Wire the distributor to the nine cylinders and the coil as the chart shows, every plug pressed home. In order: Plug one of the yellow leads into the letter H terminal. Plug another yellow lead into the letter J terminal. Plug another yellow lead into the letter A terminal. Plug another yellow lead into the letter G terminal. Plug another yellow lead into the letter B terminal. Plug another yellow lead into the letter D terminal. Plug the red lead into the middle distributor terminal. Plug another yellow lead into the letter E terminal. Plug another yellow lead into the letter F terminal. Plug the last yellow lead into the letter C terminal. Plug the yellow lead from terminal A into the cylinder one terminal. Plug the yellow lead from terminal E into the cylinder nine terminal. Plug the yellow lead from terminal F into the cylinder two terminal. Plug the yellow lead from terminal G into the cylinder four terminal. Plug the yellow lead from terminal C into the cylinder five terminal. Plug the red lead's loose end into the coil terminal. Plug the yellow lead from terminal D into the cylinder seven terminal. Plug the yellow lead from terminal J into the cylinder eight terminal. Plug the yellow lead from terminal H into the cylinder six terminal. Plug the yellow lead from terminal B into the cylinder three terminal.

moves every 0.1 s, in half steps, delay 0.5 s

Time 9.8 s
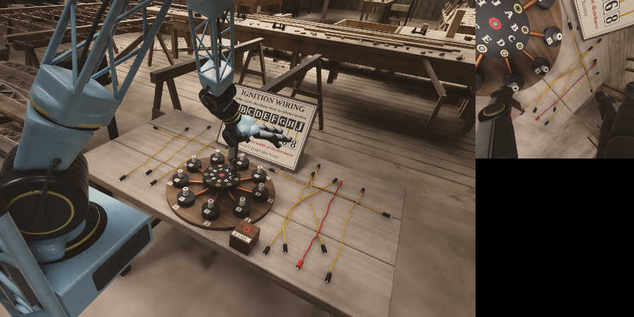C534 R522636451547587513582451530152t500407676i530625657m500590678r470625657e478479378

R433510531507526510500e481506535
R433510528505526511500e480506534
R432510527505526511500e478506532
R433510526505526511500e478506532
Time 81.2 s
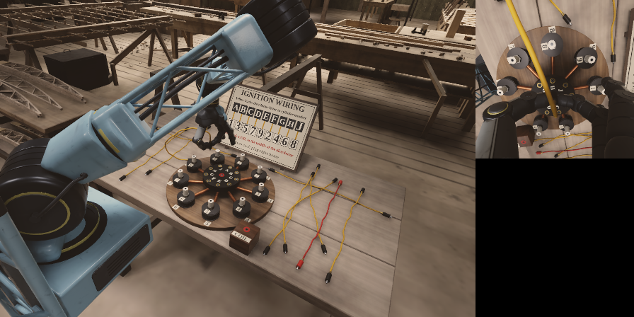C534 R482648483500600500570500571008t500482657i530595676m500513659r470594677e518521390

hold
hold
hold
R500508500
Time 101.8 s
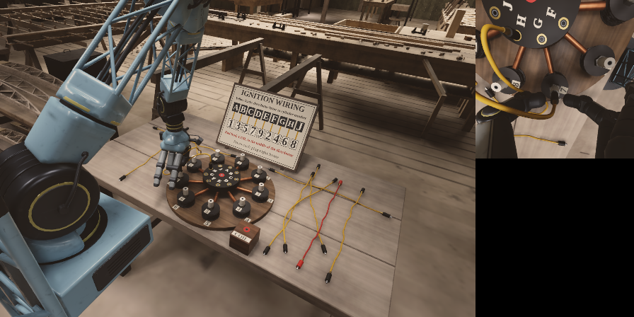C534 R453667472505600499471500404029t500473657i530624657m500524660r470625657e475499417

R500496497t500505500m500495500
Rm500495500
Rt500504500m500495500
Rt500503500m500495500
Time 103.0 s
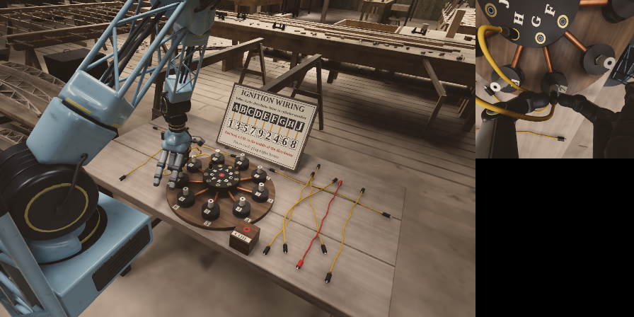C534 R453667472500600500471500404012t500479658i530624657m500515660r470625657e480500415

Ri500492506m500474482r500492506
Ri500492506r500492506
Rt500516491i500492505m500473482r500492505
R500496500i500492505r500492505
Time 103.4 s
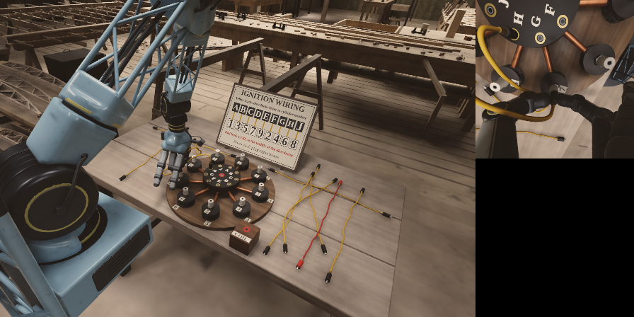C534 R453667472500600500471500404008t500481657i530622660m500513660r470622659e480500415

R500492500i500492505r500492505
R500488500t500517491i500492505r500492505
R500484500t500517490i500492504m500472481r500492504
R500480500r500491504
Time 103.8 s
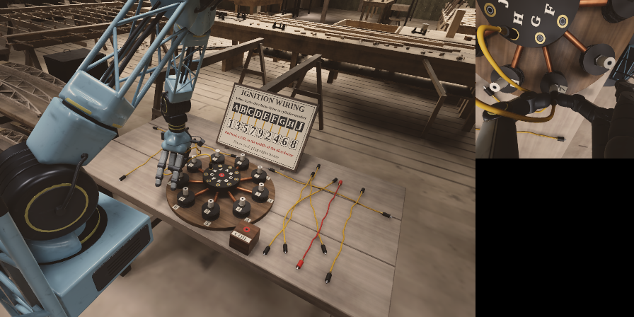C534 R453667472500600500471500404008t500482657i530613666m500513660r470614665e480500415

R500474500
R500466500t500517490i500496502r500495503
R501462499500498500500
R506454500500492500500
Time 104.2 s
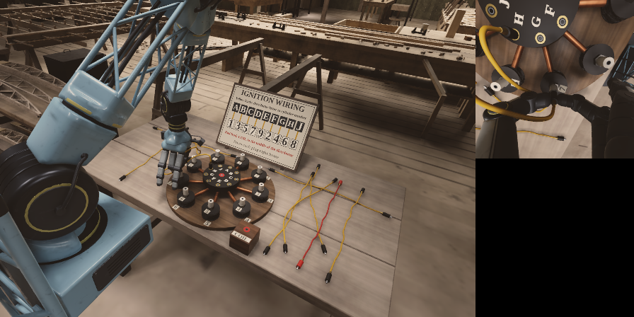C534 R453666472500600500471500404007t500482658i530602673m500513661r470603672e480500414

R508450503500482500500
R514452506500468500500
R518456507500454500500
R524460508500444500500
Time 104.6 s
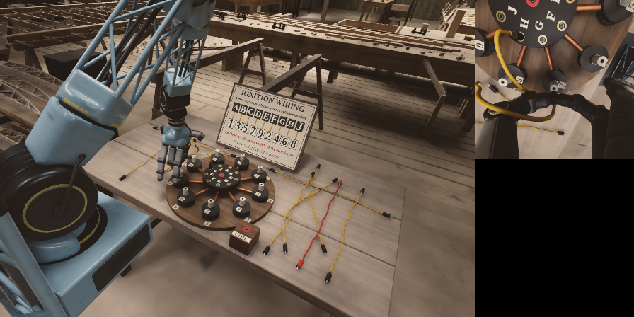C534 R453661472500600500471500404007t500483657i530597675m500513661r470596675e480497411

R530462510500436500500
R532466513499430499500
R532472513499428499500
R532476513499428501500
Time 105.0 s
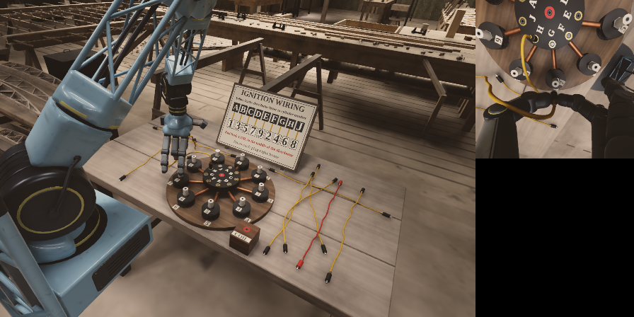C534 R455650473500600500489500401007t500483657i530595677m500513661r470594677e482493403

R535478513499428501500
R537482515500430500500
R535486513500428500500
R535488513500428500500
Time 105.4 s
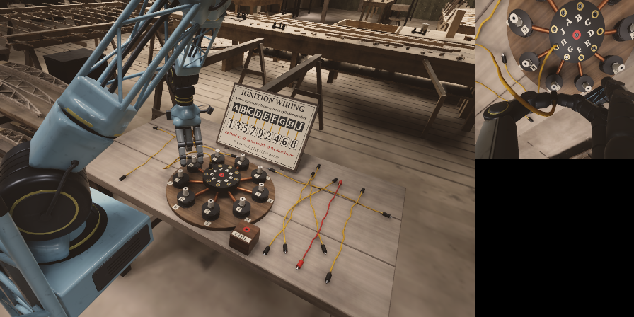C534 R462642475501600500537500407007t500483657i530595677m500513661r470594677e490494395

R535490513500428500500
R534492515500428500500
R534496515500428500500
R534500515500428500500
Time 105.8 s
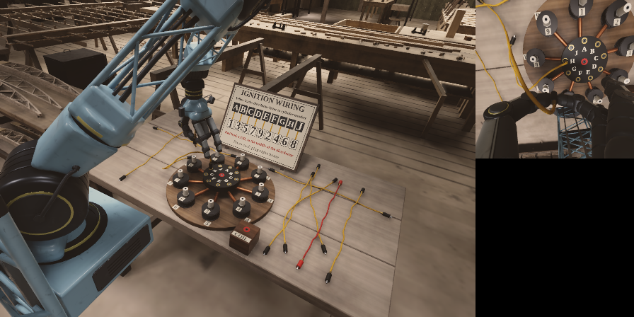C534 R469637478500600500579500439007t500483657i530595677m500513661r470594677e501501390

R535504513500428500500
R532508513500428500500
R531512515500428500500
R531520512501430499500
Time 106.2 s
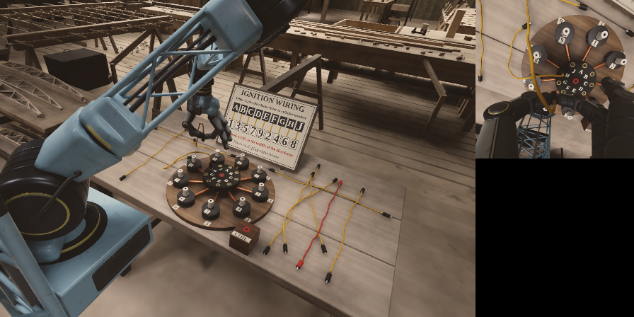C534 R477635481500600500599500489007t500483657i530595677m500513661r470594677e511510386

R528524512501432499500
R525530509499436499500
R521538510499442499500
R515546507500450500500
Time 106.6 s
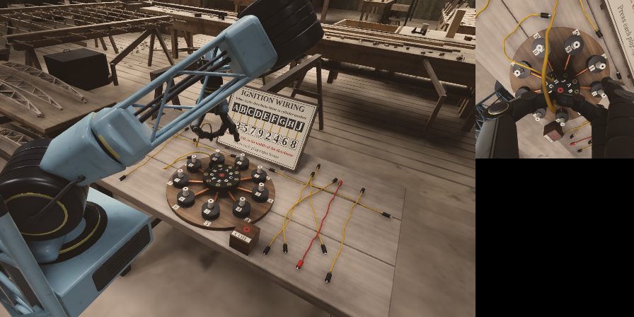C534 R484636484500600500591500542007t500483657i530595677m500513661r470594677e519520385

R511552503500460500500
R508554503501474499500
R506554503501486499500
R503546500
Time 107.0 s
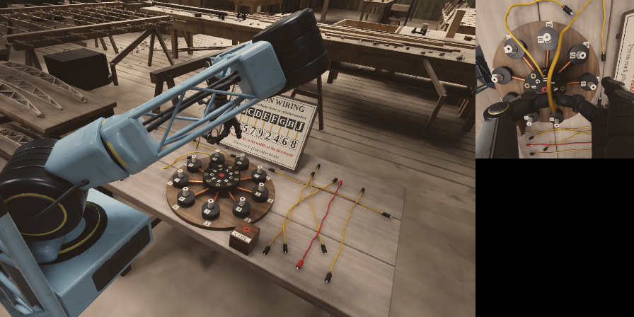C534 R490642486500600500560500580007t500483657i530595677m500513661r470594677e525531385

R501538499
R500528500
R500522500
R499514501
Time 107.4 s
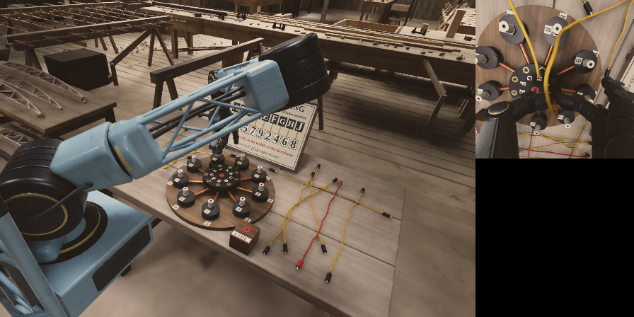C534 R492653487500600500537500593007t500483657i530595677m500513661r470594677e529540387

R499508501
R500504500
hold
hold
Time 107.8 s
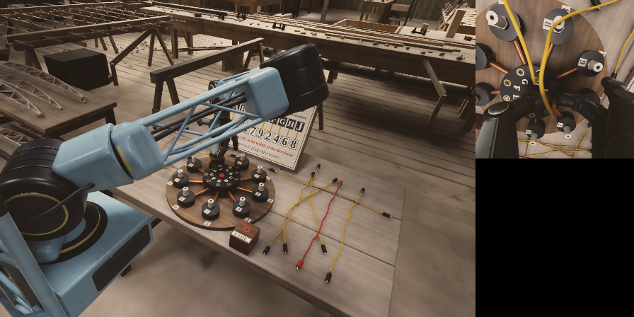C534 R492661487500600500536500593007t500483657i530595677m500513661r470594677e530545389

hold
R496512499504500501500
R496524499507500502500
R497522497506500500500
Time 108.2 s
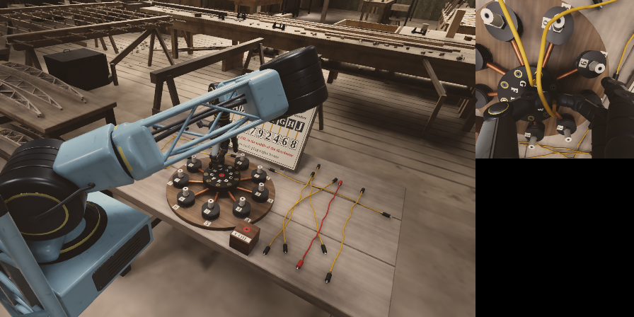C534 R492663488500600500536500593007t500483657i530595677m500513661r470594677e530546390

R499512499
R499508499
R500510500
R500514500
R500518500
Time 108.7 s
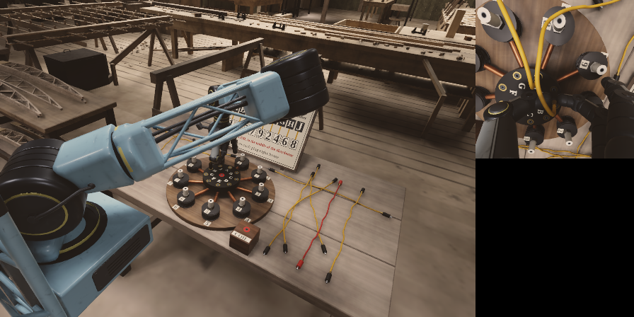C534 R492665487500600502536498593007t500483657i530595677m500513661r470594677e531548389

R500520500
R500520500
R500514500
R500514500
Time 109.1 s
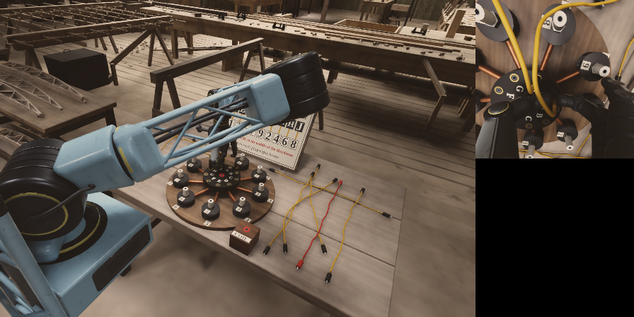C534 R492668487500600504536497593007t500483657i530595677m500513660r470594677e531548389

hold
hold
R500506500
R500500500
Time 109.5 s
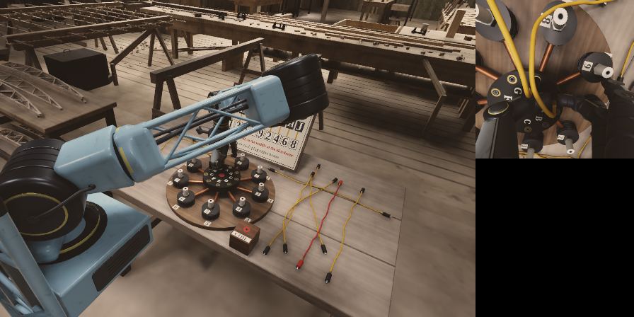C534 R492669487500600504536497593007t500483657i530595677m500513660r470594677e531550389

R500498500
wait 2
Rt500509496m500484492
Rt500500499m500499500
Rt500499500m500500501
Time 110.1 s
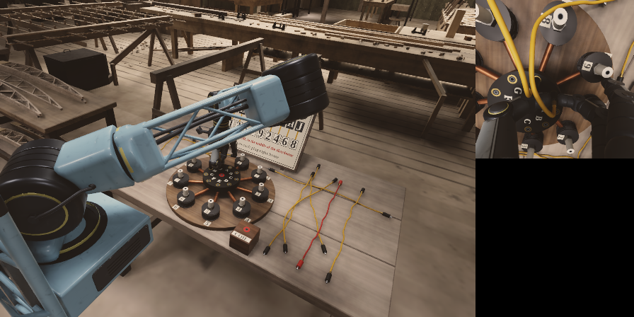C534 R492669487500600504536497593007t500483657i530595677m500513660r470594677e531549389

Rm500500499
Rt500500499m500500499
Rt500499499m500500499
Rt500495499i500502499m500504499r500502499
Rt500492500i500516491m500509499r500516492
Ri500519489m500510499r500520488
Rt500497501i500519488m500505500r500521487
Rt500501500i500515489m500501500r500514490
Ri500512491m500498500r500512491
R501496499t500502500i500509493r500507494
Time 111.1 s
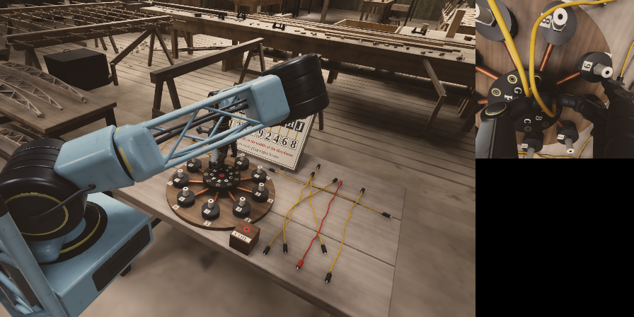C534 R492669487500600504536497593015t500478657i530595676m500517660r470595676e531549389

R507492496
R514482495r500501498
R519474493r500504496
R521462490r500503497
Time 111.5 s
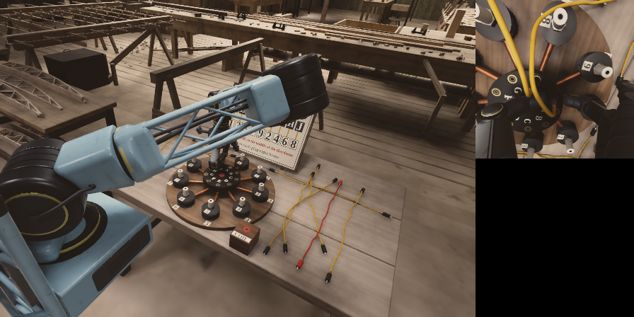C534 R492669487500600504536497593026t500474657i530617663m500523660r470618662e531549389

R521452490r500503497
R516446493r500503497
R509450497r500503497
R500450500r500503497
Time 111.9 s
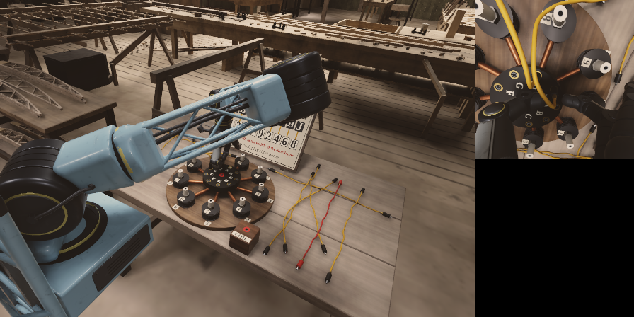C534 R494667487500600504536497593023t500476657i530624658m500522660r470620661e531548388

R496444501
R487440498500504500500r500506495
R477438500500510500500r500507494
R460442499500518500500
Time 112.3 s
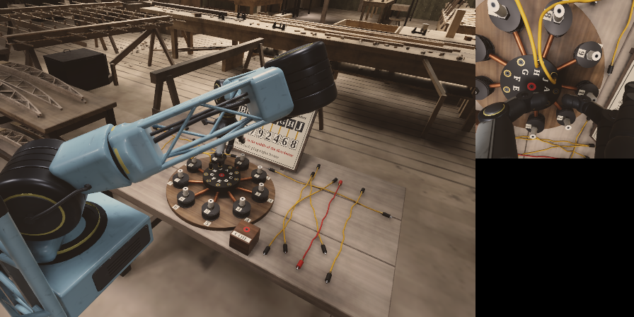C534 R498656485500600504536496593023t500476658i530624657m500522660r470619662e531543382

R441448499500528500500
R422462497500536500500
R408476497500540500500
R397490497500542500500
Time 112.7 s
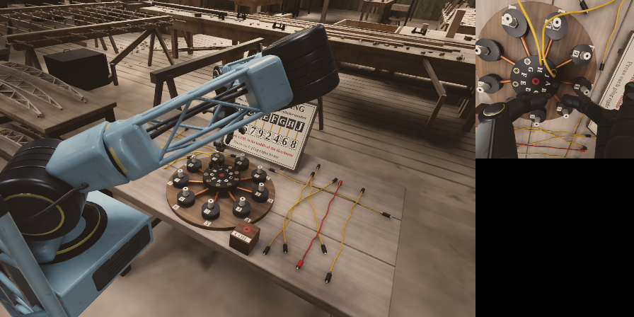C534 R496646485500600504537496593023t500476658i530624657m500522660r470618663e529536379

R391500497501544499500
R390508495501546499500
R387514495500546500500
R387520495500544500500e448480567
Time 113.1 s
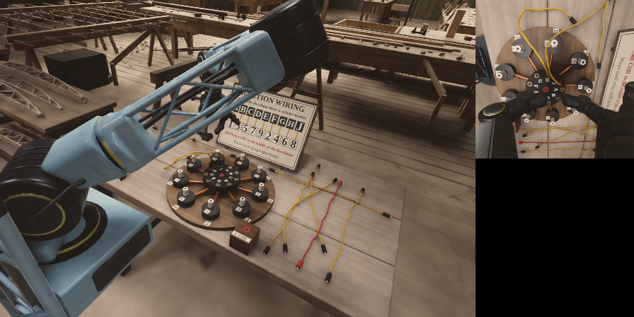C534 R482634484502600505557495582023t500476658i530624657m500522660r470625657e523525381

R388526497500542500500
R388532497501542501500
R391534497501544499500
R393536495501544499500
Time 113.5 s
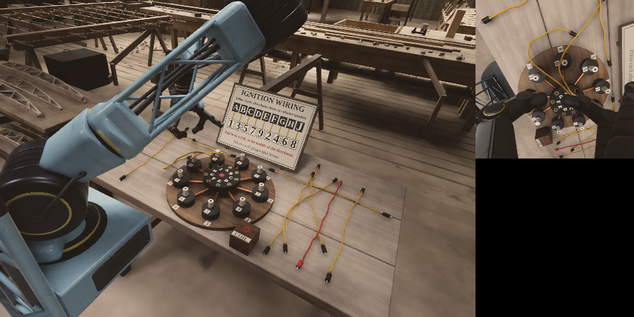C534 R459635484505600504581494558023t500476658i530624657m500522660r470625657e512515392

R391540497500544500500
R397546497500544500500
R400550497500544500500
R407552495500542500500
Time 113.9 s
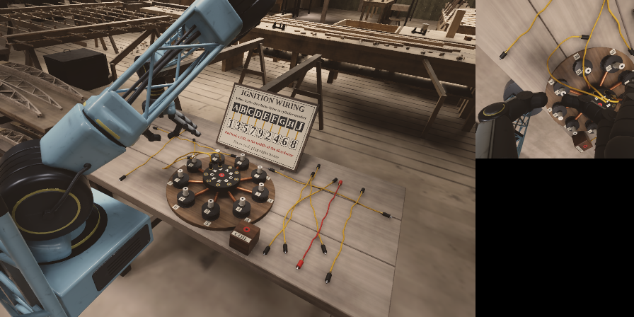C534 R435641483506600503596493529023t500476658i530624657m500522660r470625657e500512407

R419554497500538500500
R435554499500534500500
R451550498500528500500
R465546498500520500500
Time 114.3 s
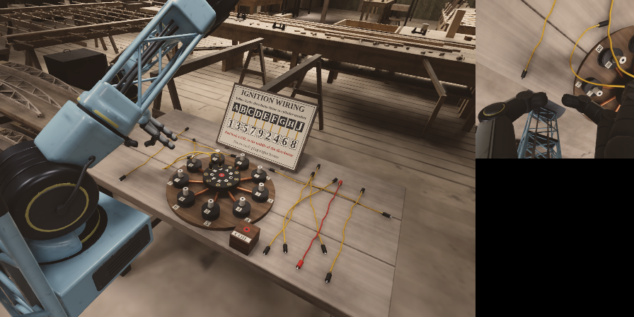C534 R413650482508600500600492496023t500476658i530624657m500522660r470625657e483512425

R479544498503512500500
R489540500
R496534499500502500500
R499528499
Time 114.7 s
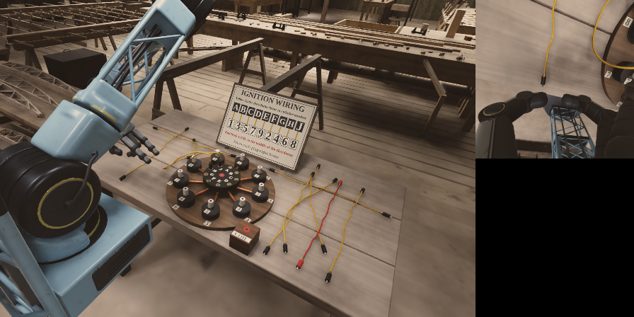C534 R398661482508600497595491471023t500476658i530624657m500522660r470625657e469518439

R500522500
R500514500
R500508500
R500504500
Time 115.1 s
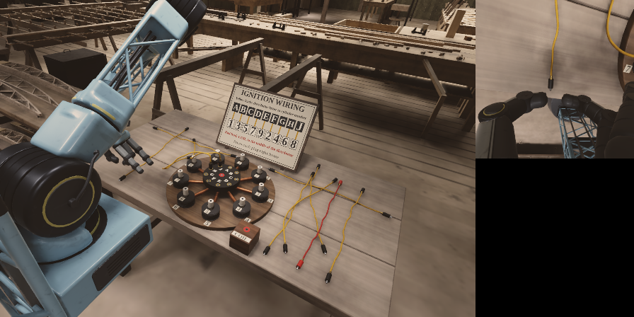C534 R392671481509600497592491461023t500476658i530624657m500522660r470625657e463524446

hold
hold
R501514501
R500530503499502501500
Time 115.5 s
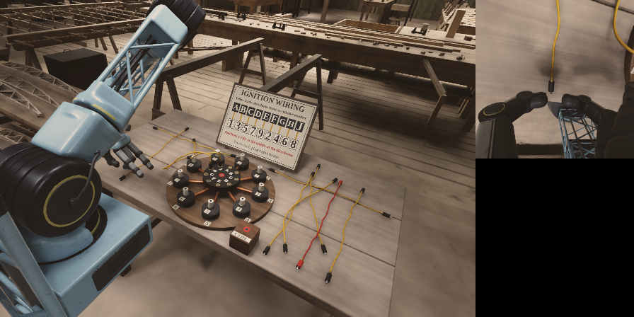C534 R392676481509600496591491461023t500476658i530624657m500522660r470625657e462527448

R501540504497504503500
R500542506
R500540503499502501500
R500536500
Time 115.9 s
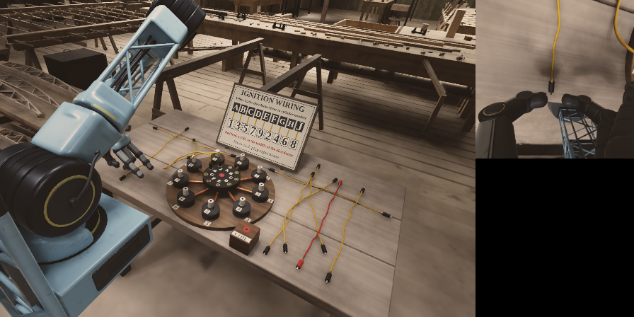C534 R392676481509600496591491461023t500476658i530624657m500522660r470625657e462528448

R500528500
R501520499
R500510500
Rt500500501
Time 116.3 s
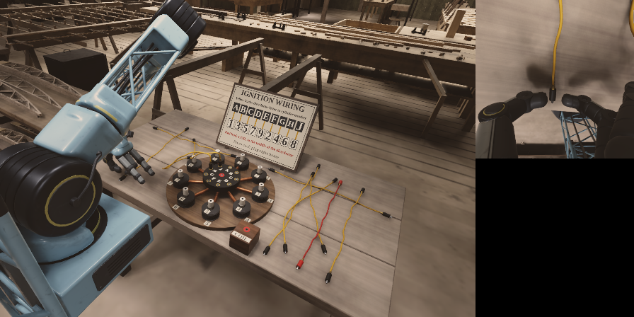C534 R392685482507600494591491459023t500476658i530624657m500522660r470625657e462534452

hold
Rt500499502
hold
R503506500
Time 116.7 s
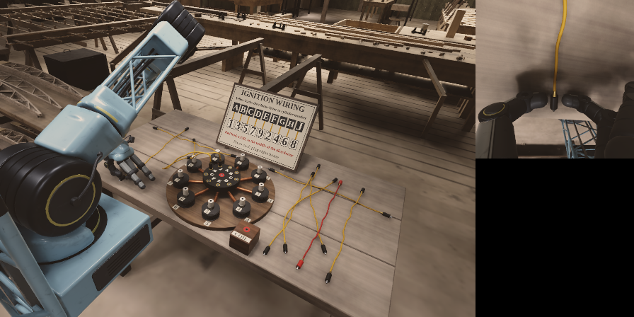C534 R392690482507600494591491459023t500476657i530624657m500522660r470625657e461538454

R503508500t500498502
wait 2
Rt500501502m500497501
Rt500503501m500496500
Rm500495500
Rt500503501m500495500
Rm500495500
Rt500502502m500495500
R503506497t500502502m500495500
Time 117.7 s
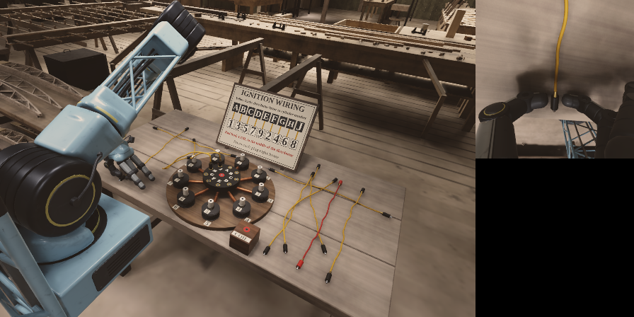C534 R392690482506600495591492459022t500477657i530624657m500522660r470625657e461539454

Rt500498502m500499500
Rt500504498i500497502m500490494r500498502
Rt500510494i500493506m500481487r500495505
Rt500515492i500493506m500475482r500491508
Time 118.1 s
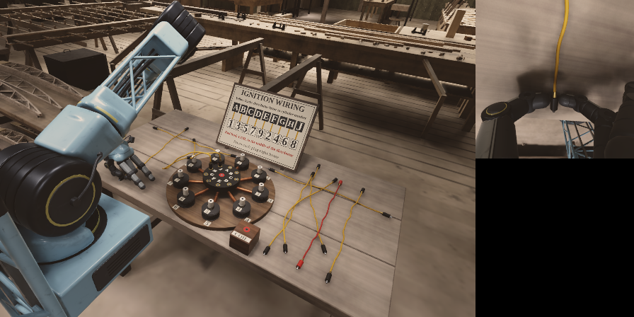C534 R392690483506600495591492459013t500480656i530624657m500516660r470625657e461539454

Ri500492506m500477484r500491507
Rt500515494i500492506m500476485r500492506
R503502497i500492506r500492506
R503498497i500492505r500492505
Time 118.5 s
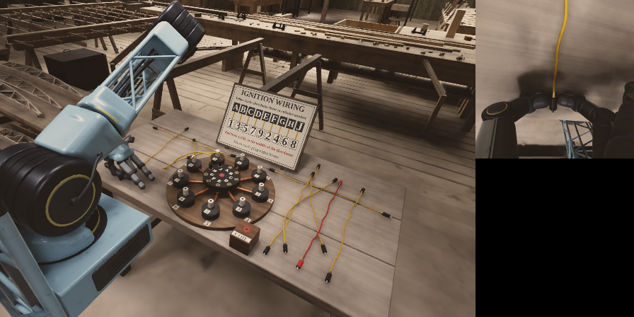C534 R392690483506600495591492459010t500481656i530624658m500513660r470625657e461539454

R501494499t500514493i500492505r500492505
R500482500i500492505m500475483
R501468501t500514492i500492505r500494504
R503456506i500493504r500494503
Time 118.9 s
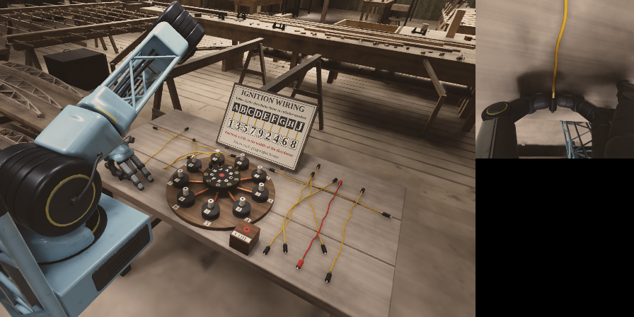C534 R392691483507600494591492459006t500482655i530614665m500512658r470614665e461539454

R505450511i500496502
R507442521
R511434531i500499500r500497501
R515424544i500498500r500496502e520474478
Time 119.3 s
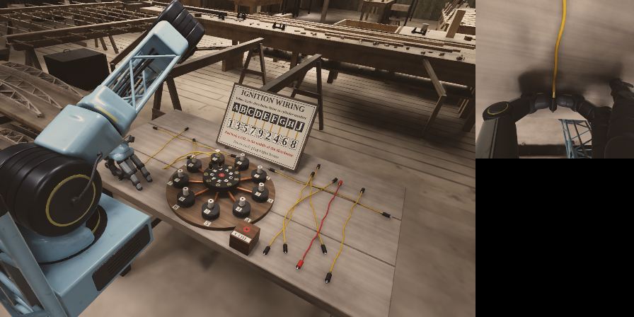C534 R392689482507600494591491459006t500483656i530605671m500512660r470606671e461538454

R519416557500502500500e522476476
R520410567500506500500i500497501r500497501
R521406571500508500500
R523404573500510500500
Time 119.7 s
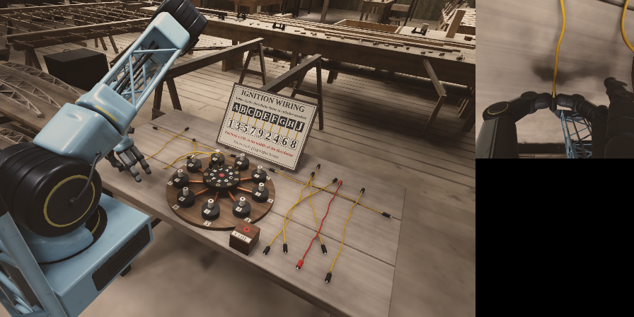C534 R393678485507600494591491459006t500483656i530599675m500512659r470600674e463531450

R526406573500512500500
R524406574500516500500
R521406574500518500500
R521406574501520501500
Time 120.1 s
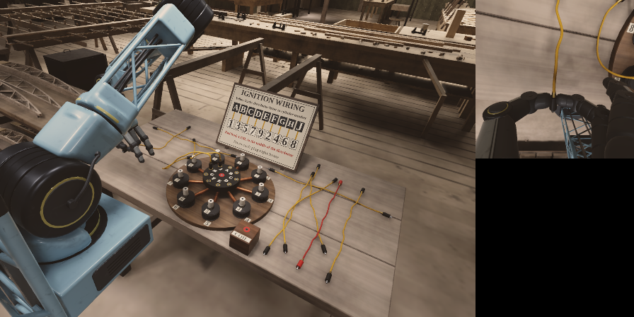C534 R397661497507600494590492457006t500483656i530597675m500512659r470596676e467525444

R521406574501522501500
R520406573501524501500
R518406574500526500500
R518408574501526499500
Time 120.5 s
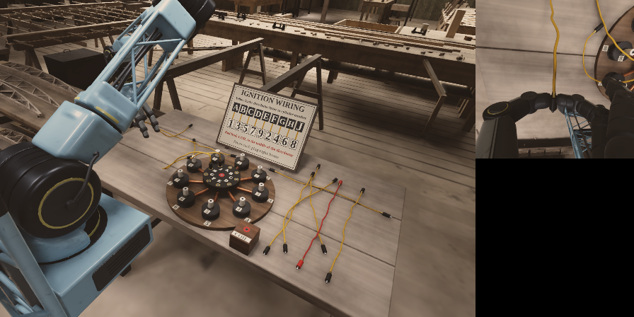C534 R402640512506600494585492449006t500483656i530595676m500512659r470595676e468520441

R520408575503528500500
R519410571503528500500
R517414567501530501500
R510430548503530500500
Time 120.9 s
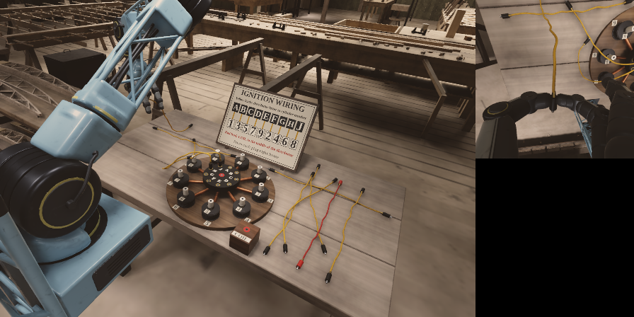C534 R406620528504600493576493436006t500483656i530595676m500512659r470595676e466518441

R501454518503528500500
R486480477503526500500
R473506437503528500500
R463524410503530500500
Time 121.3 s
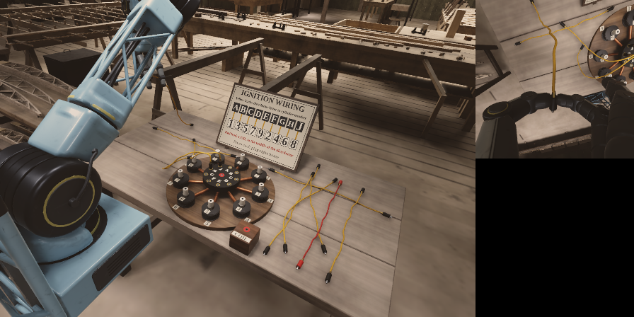C534 R410600543502600494562494422006t500483656i530595676m500512659r470595676e458518444

R459532400503530500500
R465536403501528496500
R479540415502526490500
R496544429503524483500
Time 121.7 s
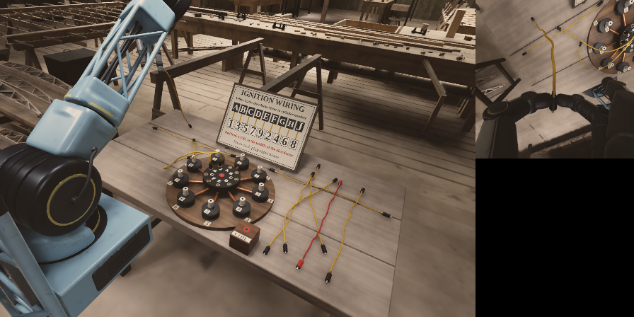C534 R410590548499600495544495410005t500483656i530595676m500512659r470595676e454516444

R514550442505520473500
R526556452503518466500
R535560458502518462500
R539558463502518456500
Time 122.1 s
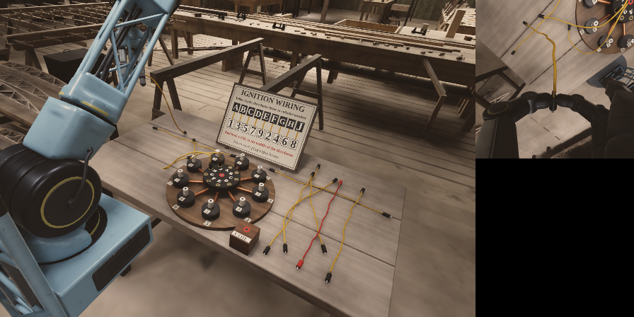C534 R402596528500600497523497403005t500483656i530595676m500511659r470595676e458503432

R537556464501516452500
R535552467498514452500
R534552469498514452500m500476484
R537552470497512450500
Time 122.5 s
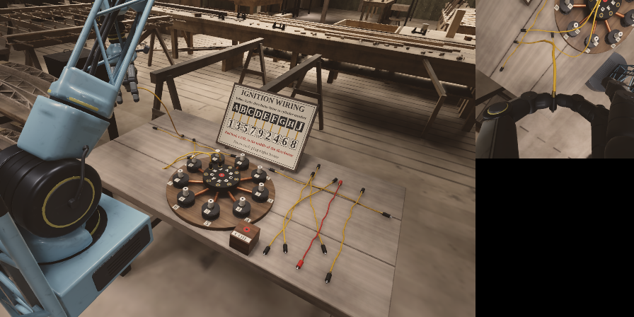C534 R405607515518598499507498400005t500483656i530595676m500511659r470595676e452495426

R535552470495512449500
R533552468494512450500
R533552468494510450500
R536552468491510450500
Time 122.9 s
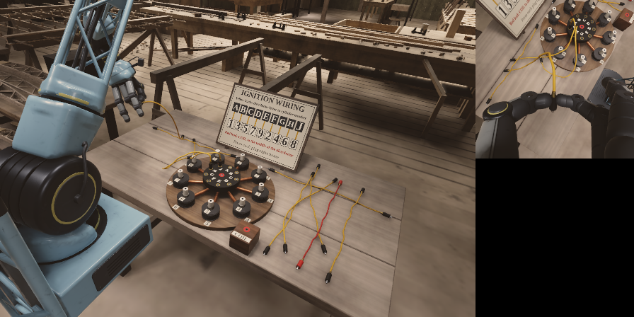C534 R414619507548588496494498400005t500483656i530595676m500511659r470595676e439496431

R535554467491510450500
R539554465490510452500
R543550461490508455500e434582544
R549540456489508457500e415566527
